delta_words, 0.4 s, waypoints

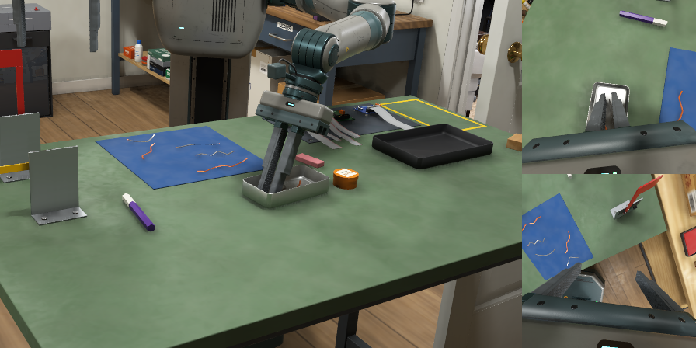R -372 347 1486, 0 100 0, -100 0 1, 128. L 52 533 1267, -25 90 -36, -82 0 57, 14. Camera 553, 3 37 93, 100 -7 0

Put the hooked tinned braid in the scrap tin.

R tipaway 0 L up 22 tipaway 0 open 15
